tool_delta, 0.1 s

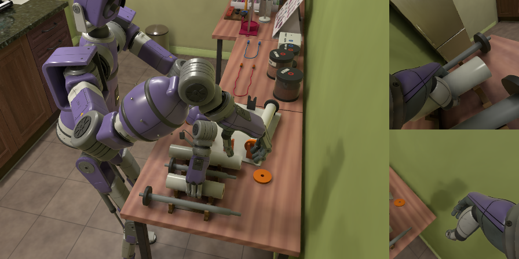R 106 528 562, 0 100 0, 100 0 3, 39, tips 15 20 125, 21 74 125, 4 74 126, -12 74 122. L -9 935 797, 0 100 0, 24 0 97, 17, tips 16 -31 122, 21 -66 124, 4 -60 123, -12 -67 121. Base. Camera 954, 0 64 77, 100 1 0

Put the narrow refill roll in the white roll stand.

R500500500t500500499i500500500m500500500r500500500 L500499486500500500484t502478492i499519494m500505498r500503500 B500500500
